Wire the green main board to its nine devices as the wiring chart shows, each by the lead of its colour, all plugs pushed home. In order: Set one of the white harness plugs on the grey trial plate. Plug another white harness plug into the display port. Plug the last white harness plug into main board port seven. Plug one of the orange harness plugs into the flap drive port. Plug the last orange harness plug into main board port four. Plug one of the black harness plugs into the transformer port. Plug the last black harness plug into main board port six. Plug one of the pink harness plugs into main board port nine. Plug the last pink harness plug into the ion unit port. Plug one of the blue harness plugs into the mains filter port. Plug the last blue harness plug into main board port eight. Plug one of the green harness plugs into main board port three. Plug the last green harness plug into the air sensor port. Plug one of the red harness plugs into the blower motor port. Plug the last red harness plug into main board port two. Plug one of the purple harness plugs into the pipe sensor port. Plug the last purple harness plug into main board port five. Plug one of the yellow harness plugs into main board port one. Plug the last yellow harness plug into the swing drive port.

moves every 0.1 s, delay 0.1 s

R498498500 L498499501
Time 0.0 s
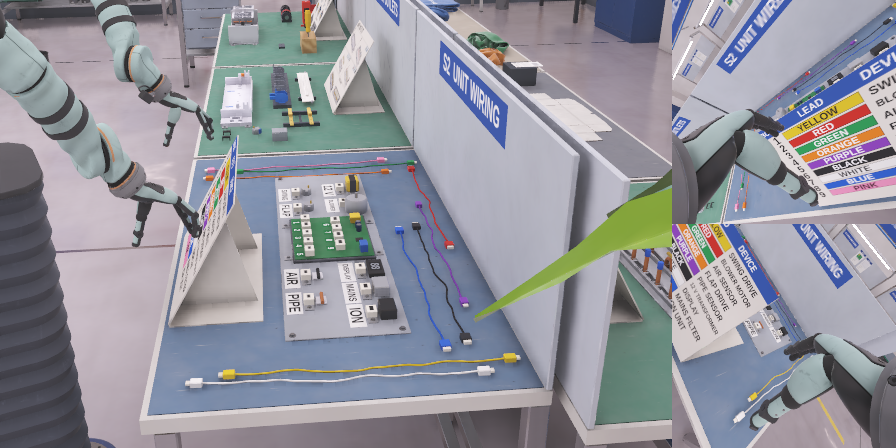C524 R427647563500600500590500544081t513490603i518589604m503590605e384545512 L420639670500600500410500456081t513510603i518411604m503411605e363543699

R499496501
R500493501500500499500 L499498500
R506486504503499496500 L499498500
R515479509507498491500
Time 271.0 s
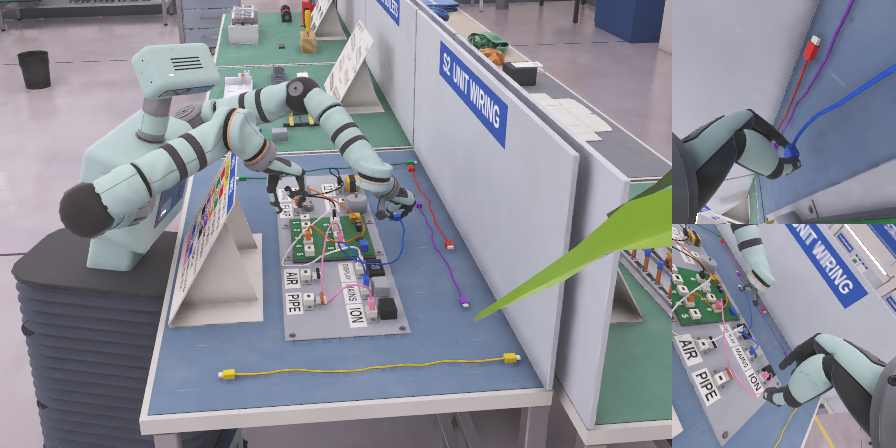C524 R479651604504600501590496543019t513517605i513561605m505536562e398629553 L538699704481585549408503460006t513474604i513447606m506463556e480627724

L481450492490471487500i502517494m500500498
L472457485489471487500i502516494m500499498
L464466480489472486500
L464483481490472487500
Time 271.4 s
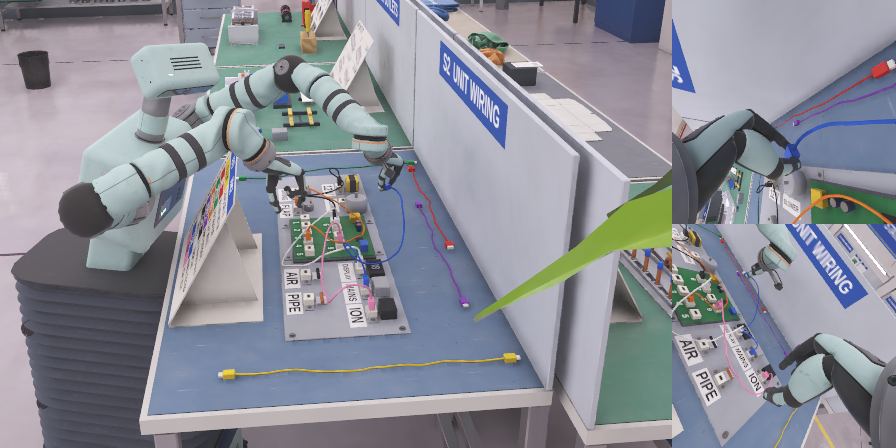C524 R479651604504600502590496543019t513517605i513561605m505536562e398629553 L530678699483595527434509426007t512475605i513448606m506463553e473614723

L468502485490470490500
L475519490492469492500
L482531495493469492500
L485543498494472493500e520533505
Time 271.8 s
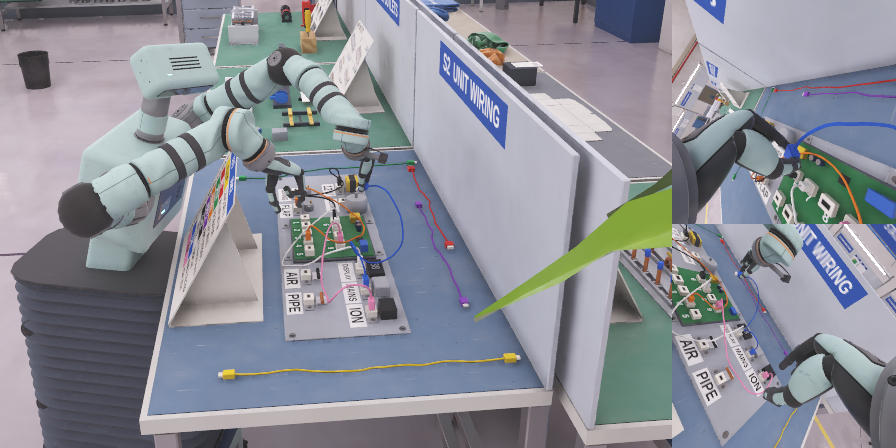C524 R479651604504600502590496543019t513517605i513561605m505536562e398629553 L517678691493599508473506404007t512475605i513448606m506462553e472612723

L487551500496477495500
L491545501497486497500
L494532501498494499500t502485496i502513496
L496517501t502487496i502512496
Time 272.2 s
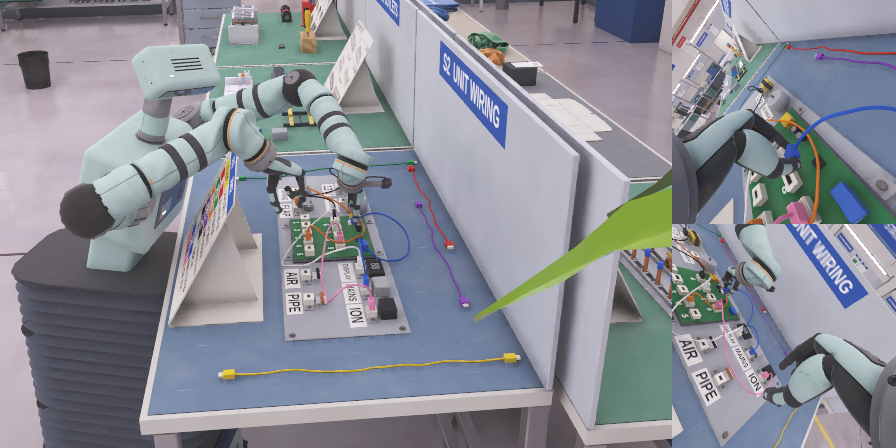C524 R479651604504600501590496543019t513517605i513561605m505536562e398630553 L512698690500600500507500400007t512475605i513448606m506462553e480626725

L498506501500500500500t501491498i501508498
Lt501491498i501508498m500500501
Lm500501501
Lm500501502
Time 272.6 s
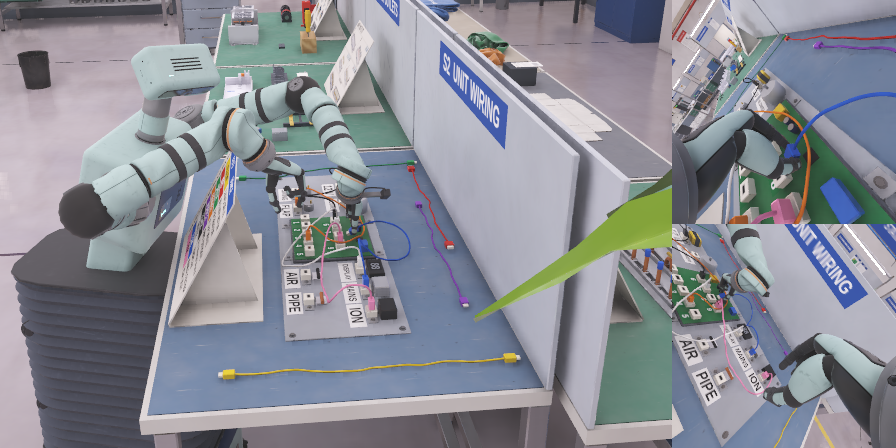C524 R479651604504600501590496543019t513517605i513561605m505536562e398629553 L511703690500600500508500400008t513475605i513447606m506462553e481629725

hold
hold
L497499501
L496500501500499500500
L494501501
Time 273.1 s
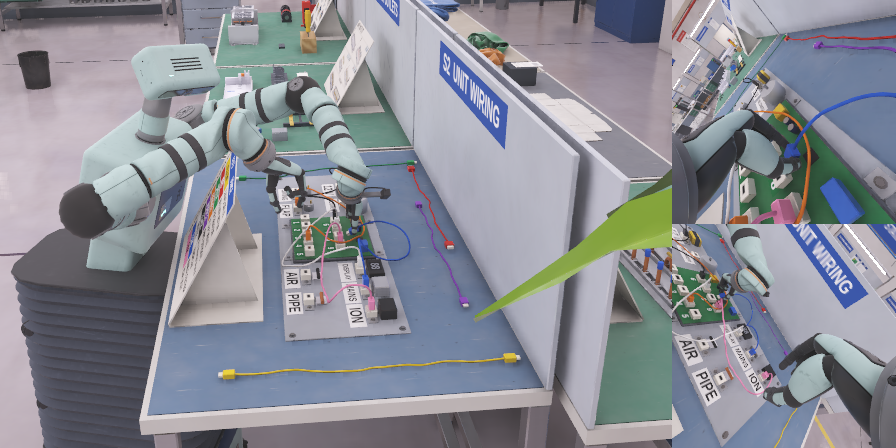C524 R479651604504600501590496543019t513517605i513561605m505536562e398629553 L511703690500600500508500400007t513475605i513447606m506463554e481629725

L491500501
L490496501
L489492500
L488493500
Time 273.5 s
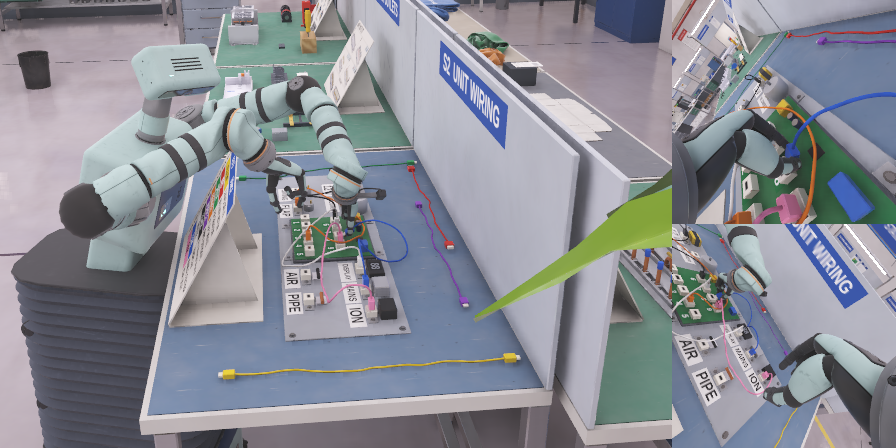C524 R479651604504600502590496543019t513517605i513561605m505536562e398629553 L508703690500600500509500400007t513475605i513447606m506463554e481629726

L489496500
L492498501t500490497i501510497
L495499501t500491498i501509498
L497498501
